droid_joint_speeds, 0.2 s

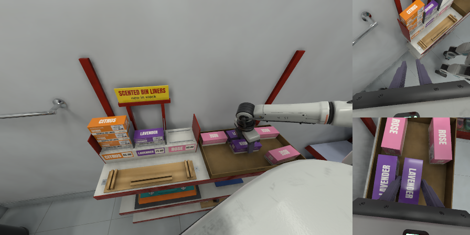R joints 80 90 -107 112 -117 83 141, 283 -555 37, -15 -37 -92, -92 38 0, 62. L joints 80 66 -43 103 -77 104 -15, 451 300 355, 24 -35 -91, -83 -56 0, 30. Torso joints 388. Base. Head -30 41. Camera 143 -42 565, 65 -37 -66, -50 -87 0

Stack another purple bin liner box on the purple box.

[0.00, 0.00, 0.00, 0.00, 0.00, 0.00, 0.00, 0.63, 0.00, 0.00, 0.00, 0.00, 0.00, 0.00, 0.00, 0.76, 0.000, 0.000, 0.000, 0.00, 0.00, 0.00]
